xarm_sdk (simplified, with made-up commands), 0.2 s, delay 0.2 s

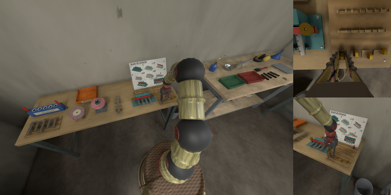R 555 -223 28, 1 0 -100, -7 -100 0, 19. Camera 49 161 841, 58 -23 -78, -36 -93 0
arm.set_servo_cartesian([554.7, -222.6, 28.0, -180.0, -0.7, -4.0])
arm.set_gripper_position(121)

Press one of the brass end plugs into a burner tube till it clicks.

arm.set_servo_cartesian([554.6, -219.2, 39.2, -180.1, -0.8, -4.0])
arm.set_gripper_position(0)
